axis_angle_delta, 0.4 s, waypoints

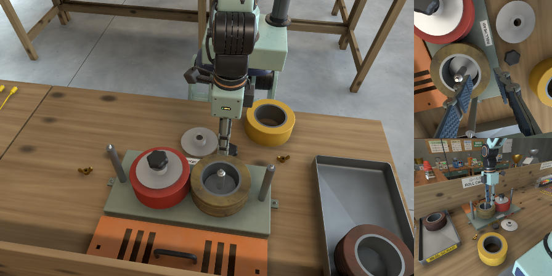R 463 9 179, 1 0 -100, -100 -1 -1, 44. Base. Camera 909 30 729, -63 -9 -77, -15 99 1

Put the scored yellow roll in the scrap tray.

position: -0.1 0.2 -9.5; rotation: 0.40 -0.85 0.33 0.1
base: 0.0 0.0 0.0
